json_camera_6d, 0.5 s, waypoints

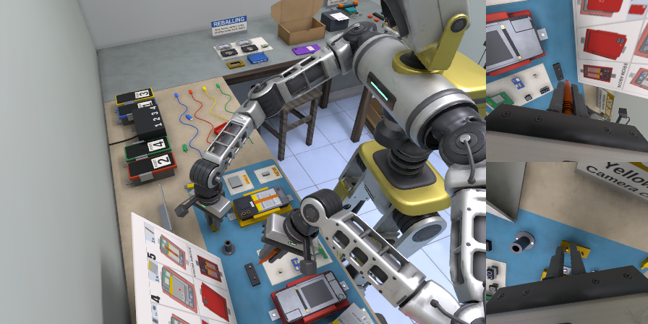R -84 176 940, 4 70 71, -80 -41 45, 14. L 57 213 745, -42 61 66, -90 -38 -22, 14. Base. Camera 1615, -3 -70 -71
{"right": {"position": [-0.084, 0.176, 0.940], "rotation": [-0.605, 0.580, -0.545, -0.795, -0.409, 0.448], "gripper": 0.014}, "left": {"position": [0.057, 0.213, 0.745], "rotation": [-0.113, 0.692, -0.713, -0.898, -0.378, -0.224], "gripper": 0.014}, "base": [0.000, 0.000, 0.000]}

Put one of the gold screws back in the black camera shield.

{"right": {"position": [-0.084, 0.175, 0.940], "rotation": [-0.606, 0.580, -0.545, -0.795, -0.409, 0.448], "gripper": 0.009}, "left": {"position": [0.058, 0.213, 0.745], "rotation": [-0.113, 0.692, -0.713, -0.898, -0.378, -0.224], "gripper": 0.000}, "base": [0.000, 0.000, 0.000]}
